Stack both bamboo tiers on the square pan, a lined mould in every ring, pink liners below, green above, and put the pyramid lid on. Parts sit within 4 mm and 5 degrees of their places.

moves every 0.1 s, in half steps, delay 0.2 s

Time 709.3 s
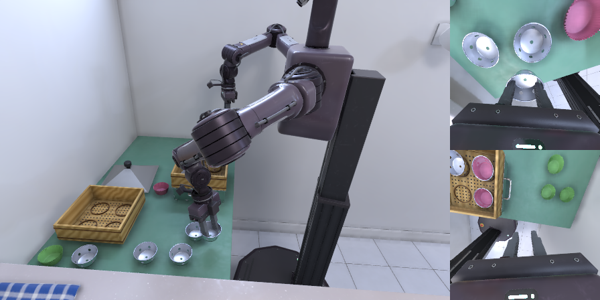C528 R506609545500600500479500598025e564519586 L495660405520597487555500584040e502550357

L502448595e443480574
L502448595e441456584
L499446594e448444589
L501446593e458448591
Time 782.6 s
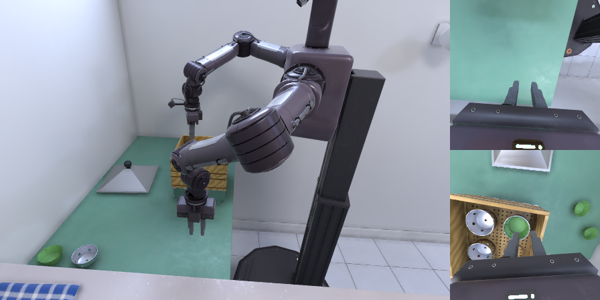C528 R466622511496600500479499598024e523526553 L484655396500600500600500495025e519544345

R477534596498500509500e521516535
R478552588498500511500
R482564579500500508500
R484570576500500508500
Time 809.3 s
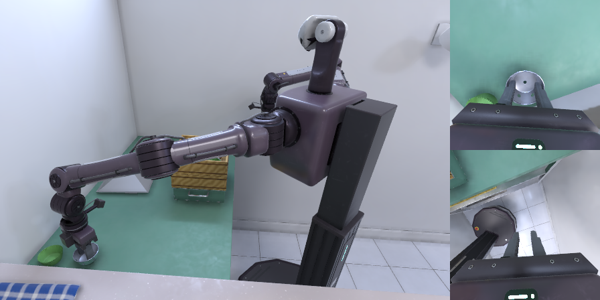C528 R557639549500600500530500595023e629550557 L396673389500600500585500447039e465576380

L538440582
L540440584
L542440584500500500500
L542442582
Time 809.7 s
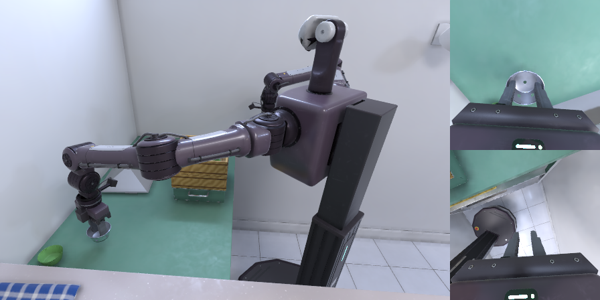C528 R558639549500600500530500595023e629550557 L402662404500600500585500447039e466573375

Re496500501 L543444579e493478516
L545444577e492464522
L547442575e491450528
L551442576e492444532
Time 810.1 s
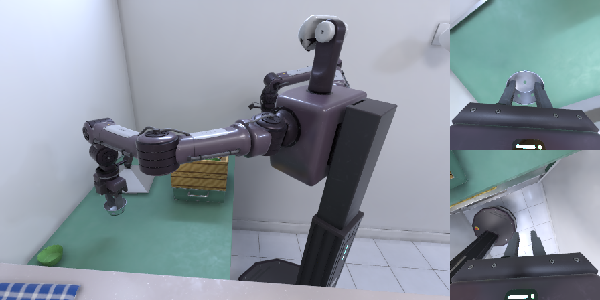C528 R557639549500600500530500595023e629550557 L410650422500600500585500447039e466569375

L553438576e492446536
L554438573e496448533
L556440573e497448539
L558440573e500444543
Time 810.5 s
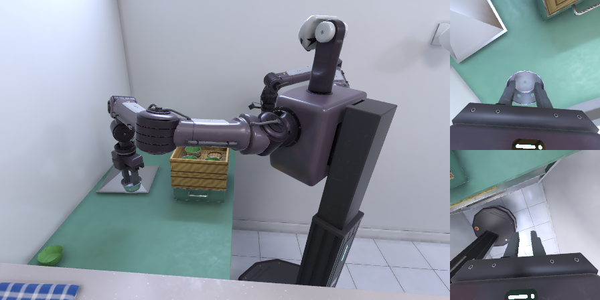C528 R558639549500600500530500595023e628550557 L422636441500600500585500447039e465556382

L560440570e502448544
L564440569e503452548
L568448571e503456550
L571460572e508452555
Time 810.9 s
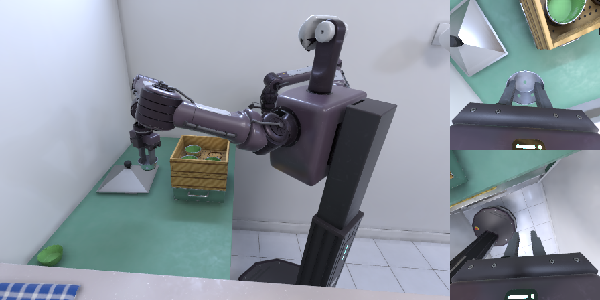C528 R558639549500600500530500595023e628550557 L435623457500600500585500447039e466545390

L577476573e509458557
L581490572e505472560
L583502572e502484563
L584510568e502490565
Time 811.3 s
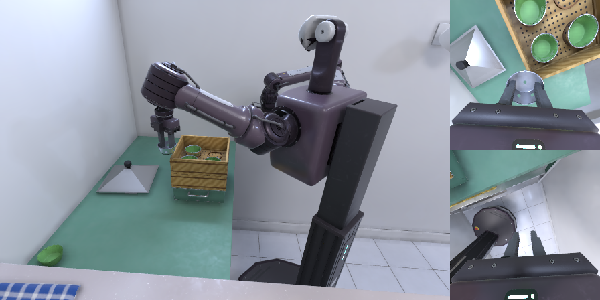C528 R558639549500600500530500595023e628550557 L449617471500600500585500447039e467537398

L585518563e502494567
L587524561e503500569
L588530557e505504572
L588534555e508508574
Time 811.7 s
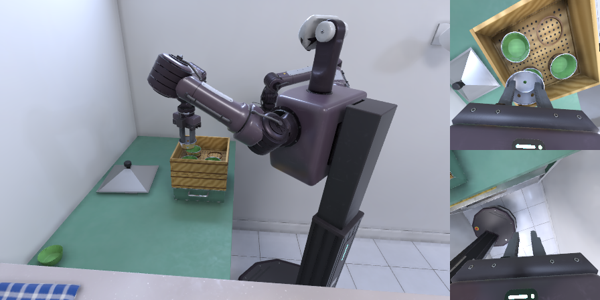C528 R558639549500600500530500595023e628550557 L470621488500600499585500447039e468534416

L585540551e510514575
L578546544e512518573
L559542532
L538530517
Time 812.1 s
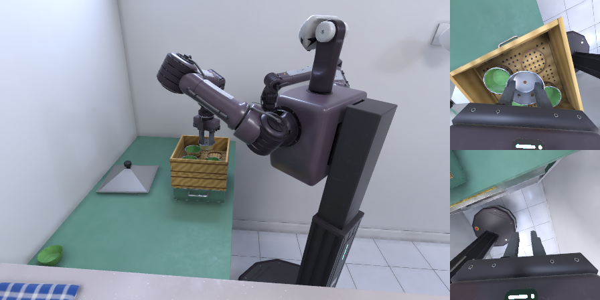C528 R558639549500600500530500595023e629550557 L488630500500600499585500447039e470536432

L520516507
hold
hold
hold
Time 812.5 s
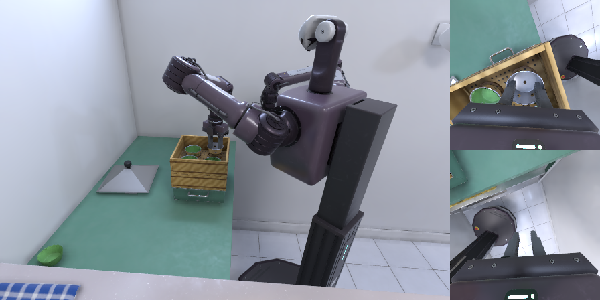C528 R558639549500600500530500595023e629550557 L494635503500600500585500447039e471539437

hold
L500500498
L499500496
L497502494
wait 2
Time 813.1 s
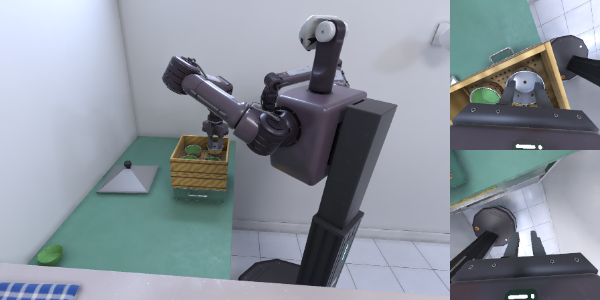C528 R558639549500600500530500595023e629550557 L493635503500600500585500447039e471539436

L500498498
hold
L502502498
L501510496
L501518496
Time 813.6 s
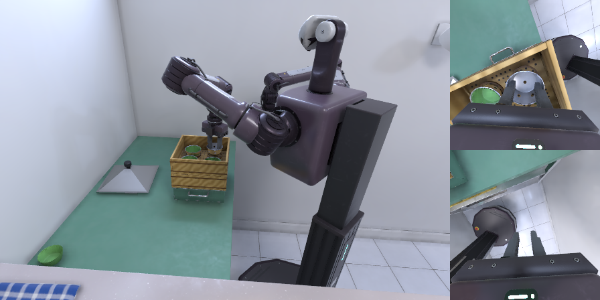C528 R558639549500600500530500595023e629550557 L493635503500600500585500447039e471539436

L499518496
L499514496
L500508498
L502506498500500500490
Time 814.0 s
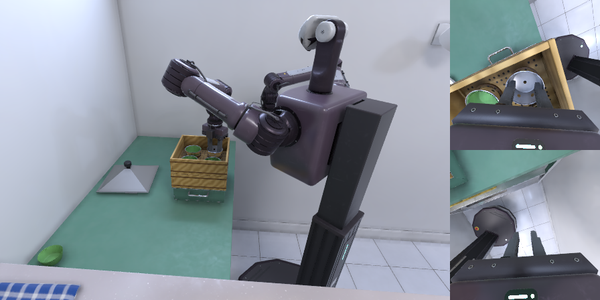C528 R558639549500600500530500595023e629550557 L493639502500600500585500447039e470541437

L502504498500500500490
L502502498500500500490
hold
hold
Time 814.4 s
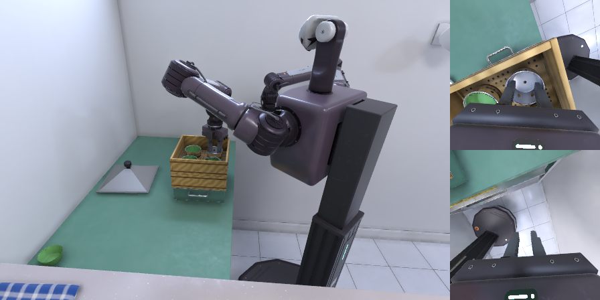C528 R558639549500600500530500595023e629550557 L493640502500600500585500447039e470541438

L500500498502500500496
hold
hold
hold
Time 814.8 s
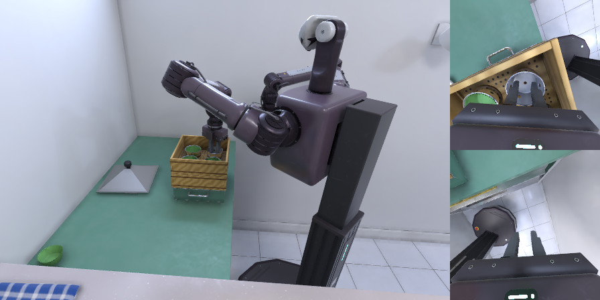C528 R558639549500600500530500595023e629550557 L493640502500600500585500447025e470542437

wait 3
L501498496
hold
hold
L502482498
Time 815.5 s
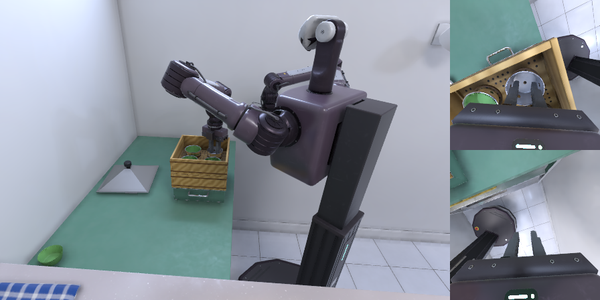C528 R558639549500600500530500595023e629550557 L493640502500600500585500447025e470542437

L499464496
L486442490498502502500
L468428482496504503500e509462472
L442440470496508503500e505466462
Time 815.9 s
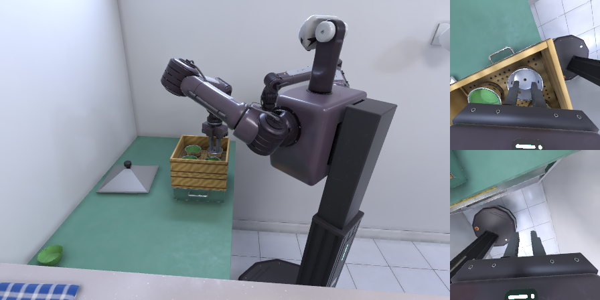C528 R558639549500600500530500595023e629550557 L492633502500600500584500446025e470538435

L419464458494512503500e498482458
L407480450493512503500e494492458
L405486447493514505500e495494462
L407486446495514505500e495494464
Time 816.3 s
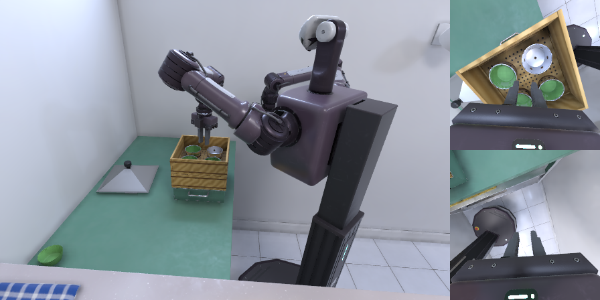C528 R558639549500600500530500595023e629550557 L479624495498600497580500441025e471533427

L410486444495514505500e498494466
L412488441493514507500
L414494441493512507500
L414502441495512507500
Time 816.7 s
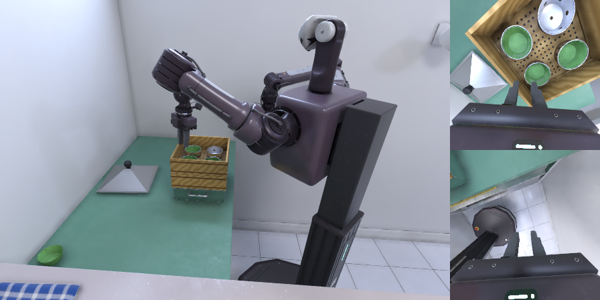C528 R558639549500600500530500595023e629550557 L455621481493599492573500431025e470532415

L413512439495514507500
L417522436495514507500e494510477
L421530435495514507500
L425532437495512507500
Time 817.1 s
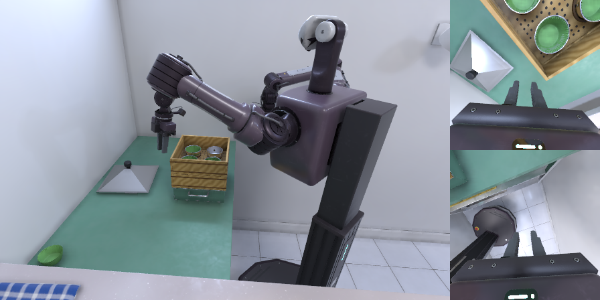C528 R558639549500600500530500595023e629550557 L439623470488599490566500425025e468534409

L427534434495512507500
L426534432495512507500
L428534430495512507500
L430534430495514507500
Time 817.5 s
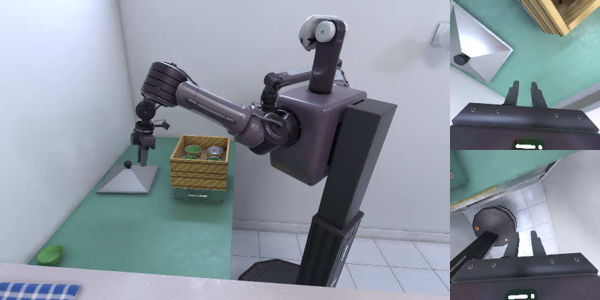C528 R558639549500600500530500595023e629550557 L421630456483598488559500419025e466538403

L432534429495514507500e487550464
L434532429498512509500e488558459
L435532427498512509500e493558461
L437534426498514509500e497552464
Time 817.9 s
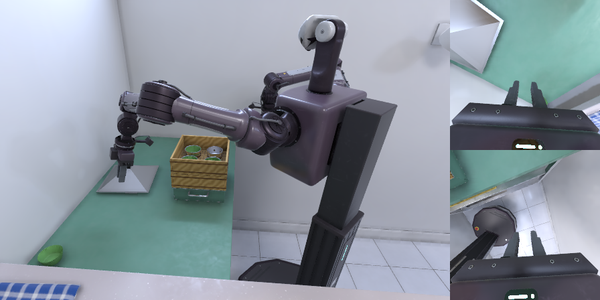C528 R558639549500600500530500595023e629550557 L406638440477596486550500414025e464547395

L439534426497514507500e500550467
L441532424495512507500e503550471
L443532421496512509500e505544473
L444532421498512509500e506536477
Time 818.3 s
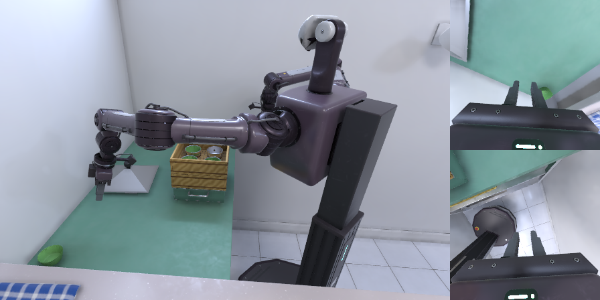C528 R558639549500600500530500595023e629550557 L391646423471595487542500409025e463559385

L446532420498514509500e503530483
L448532420498514509500e502524489
L448530420500512508500e499520496
L452530419500512508500e496522501
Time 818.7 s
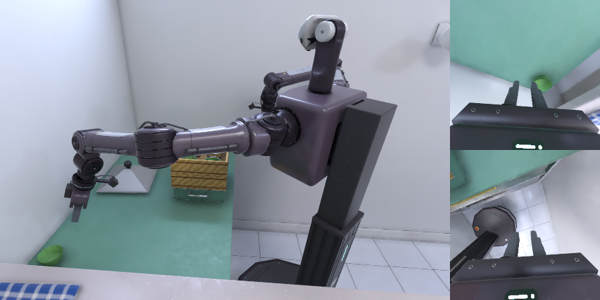C528 R557639549500600500530500595023e629550557 L378654405465593487533500405025e465567379

L458528427498512509500
L469522445499510506500
L481512465499506504500
L493502485
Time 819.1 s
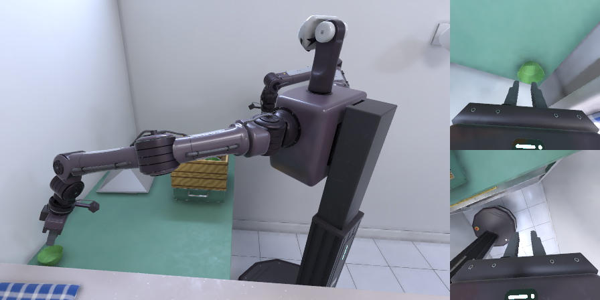C528 R557639549500600500530500595023e629550557 L367662387459590490524500403025e465573379

hold
hold
hold
hold
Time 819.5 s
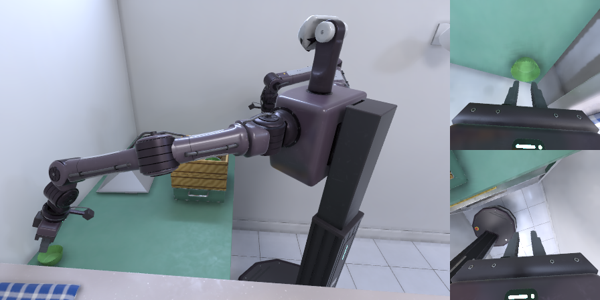C528 R558639549500600500530500595023e629550557 L366663385457590490523500403025e465573379

hold
hold
L506496501
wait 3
L502516502500502500500
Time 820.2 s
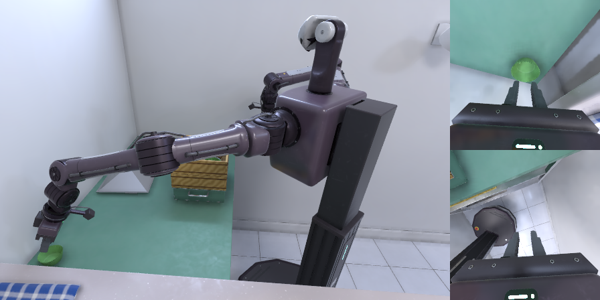C528 R558639549500600500530500595023e629550557 L366663385458590490523500403025e465573379

L502536502
L504542499
L504538499
L504526499
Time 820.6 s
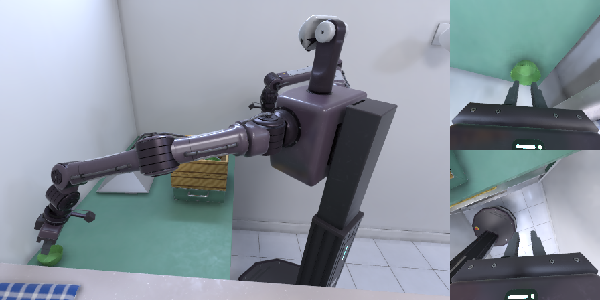C528 R558639549500600500530500595023e629550557 L366668385458590490522500402025e464575381

L504514501500500500514
L504506499
hold
L504498499
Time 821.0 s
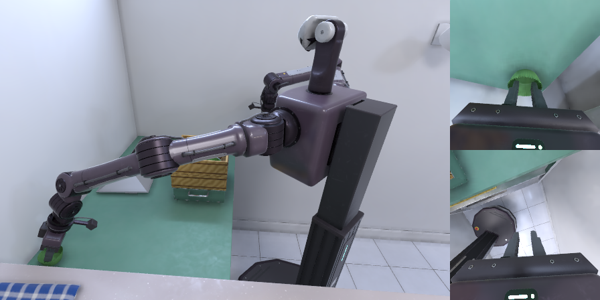C528 R558639549500600500530500595023e629550557 L366674385458590490522500402025e463578383

hold
hold
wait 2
L511488514
L520476531
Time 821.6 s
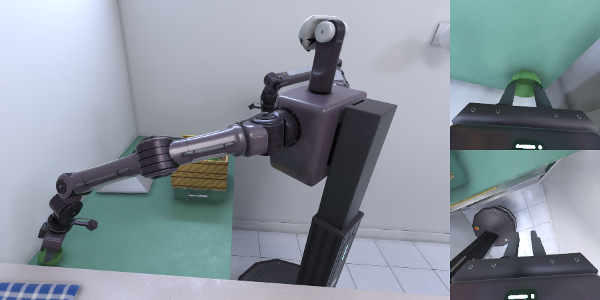C528 R558639549500600500530500595023e629550557 L366674385458590490522500402037e463578383

L532460551500502502500
L545452569500504500500
L552448580500504500500
L554448583500504500500
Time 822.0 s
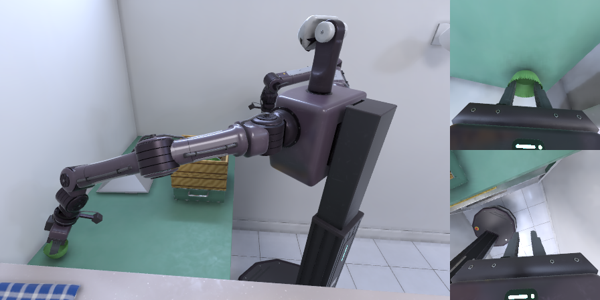C528 R557639549500600500530500595023e629550557 L370670392457590491521500402037e465575379

L556450583500504500500
L558452581500504500500
L559452578500504500500
L562450580502504500500e492484514
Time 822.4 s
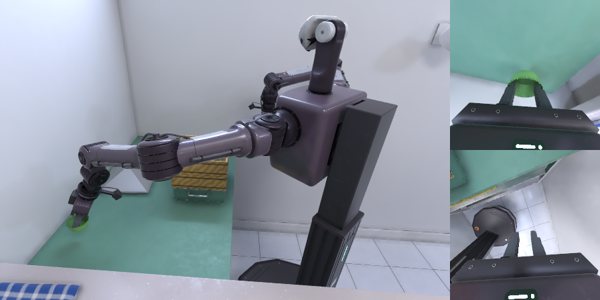C528 R558639549500600500530500595023e629550557 L383657412457590492518500402037e468571373

L564450580502504498500
L565450575500504498500
L567452575500504500500
L567450575500504500500
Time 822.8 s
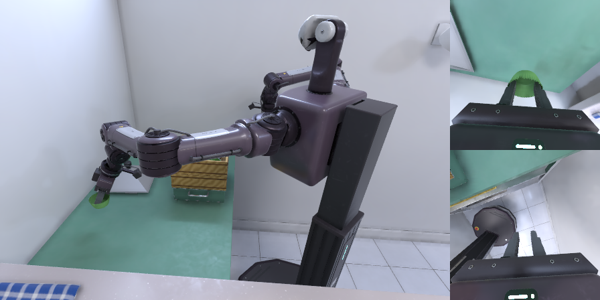C528 R558639549500600500530500595023e628550557 L396647430457590494515500401037e467568375

L571450572500504500500
L572452572500504500500e484468546
L572452570500506498500e486446556
L574448568e493426558
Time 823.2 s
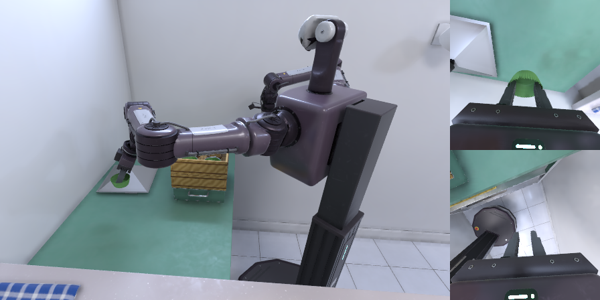C528 R558639549500600500530500595023e628550557 L408637444456590495512500401037e465566380

L577450565500504500500e500420563
L577450563500504500500e506422564
L578452561500504500500e513426567
L580456560500504500500e521424569
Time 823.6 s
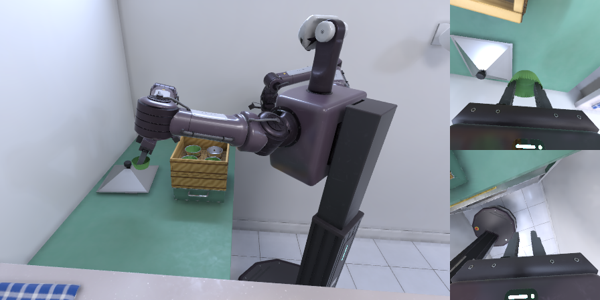C528 R558639549500600500530500595023e628550557 L426626461456590497508500400037e464547394

L584464559500504498500e532420575
L589474561500506498500e541420580
L591490560e542438582
L592502558500504500500e542454584
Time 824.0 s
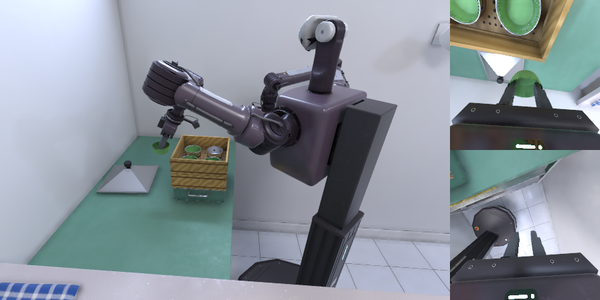C528 R558639549500600500530500595023e628550557 L444617475456590498505500400037e471530409

L593512554500506500500e540468584
L593518552e534484583
L593526550502504498500e530498584
L592530548500506498500
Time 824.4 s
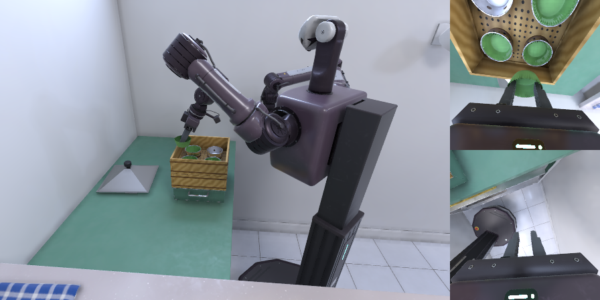C528 R558639549500600500530500595023e628550557 L464618488455589499501500400037e479522428

L594530544500506500500e544502583
L589530540502504500500e557498575
L566524528502504500500e543502555
L541516515
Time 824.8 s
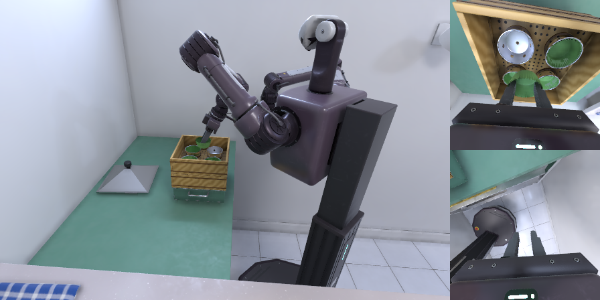C528 R558639549500600500530500595023e628550557 L482624498456590500498499400037e486522442

L519508505
hold
hold
hold
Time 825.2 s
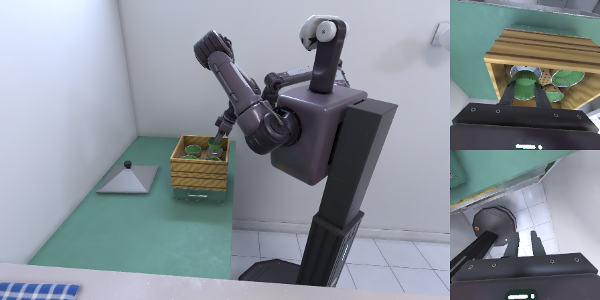C528 R558639549500600500530500595023e628550557 L493628503455590502496500400037e492523450

hold
hold
L497498496
L495498495
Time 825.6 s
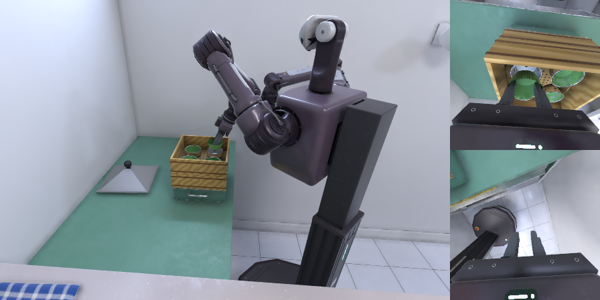C528 R558639549500600500530500595023e629550557 L493628503456590502496500400037e492523450

hold
hold
hold
L500518498
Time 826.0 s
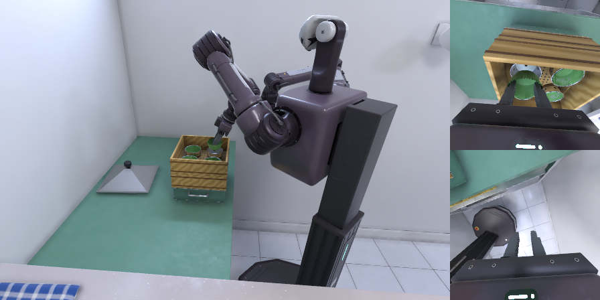C528 R558639549500600500530500595023e628550557 L492628502456590502496500400037e492523450

L500536498
L499542496
L499536496
L502526498
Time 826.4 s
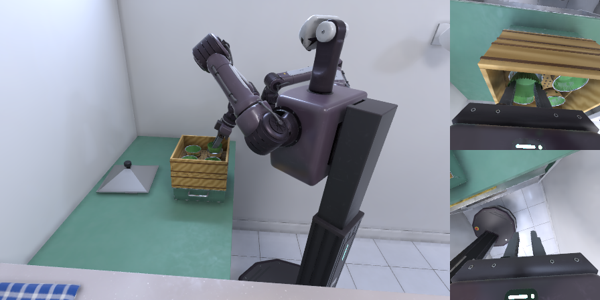C528 R558639549500600500530500595023e628550557 L492634503456590502496500400037e491526453

L502516498
L499508496
L499502496500500500490
L499502496500500500490
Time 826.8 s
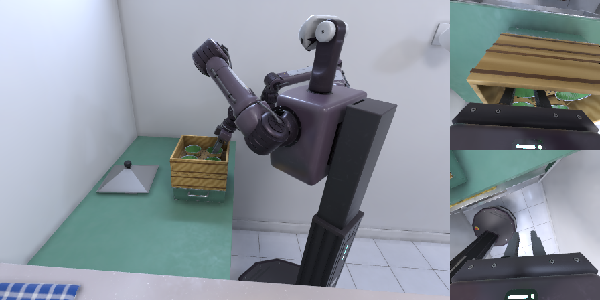C528 R558639549500600500530500595023e628550557 L492639503456590502496500400037e491529455

L500502498500500500490
hold
hold
hold
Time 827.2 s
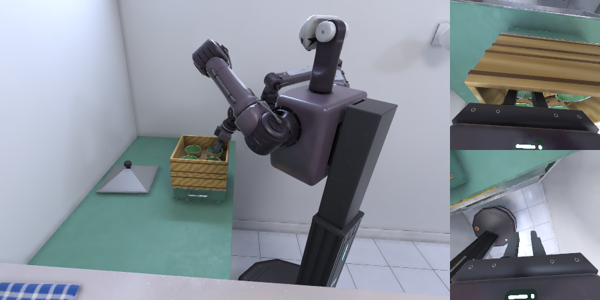C528 R558639549500600500530500595023e628550557 L492639503456590502496500400027e491529455

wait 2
L499484496
L497464496e505478483
L485442497500502500500
L469428496500504500533
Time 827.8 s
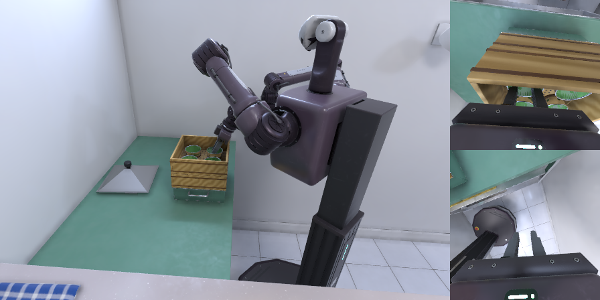C528 R558639549500600500530500595023e628550557 L492635503456590502496500400027e491527453

L438440495500506500500
L414462496500508500500
L400478496500508498500
L398482497500508500500
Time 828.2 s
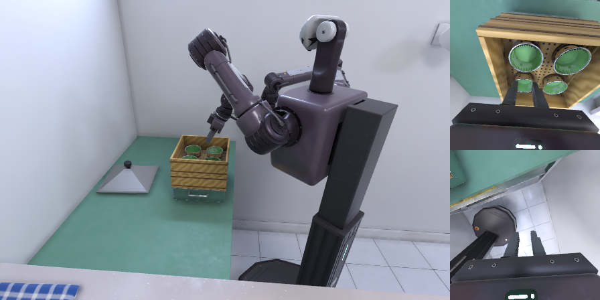C528 R558639549500600500530500595023e628550557 L479623502456590503492500400043e487521442

L397484495500510500500e462518458
L399486494502510500500e458526461
L399498494502508502500e455538468
L402510496500510502500e453550476
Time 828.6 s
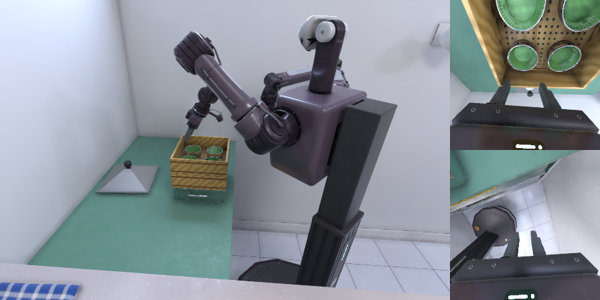C528 R558639549500600500530500595023e629550557 L459620502457590506486500401060e481523434

L404524496500510500500e449564479
L406536497500508500500e454566484
L407542495500508502500e461568489
L410542497500508502500e466572490
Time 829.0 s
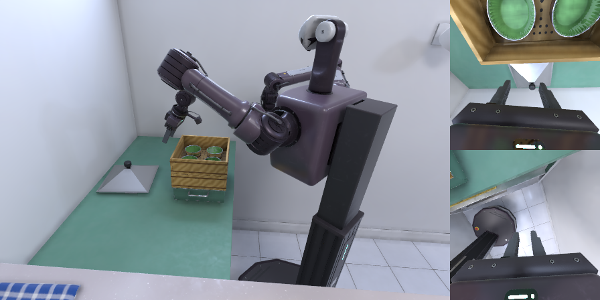C528 R558639549500600500530500595023e629550557 L437624501458590509479500402060e471533426

L412544496502508500500e471572495
L412544496502510500500e478566502
L410544497500510502500e486558513
L412544498500508502500
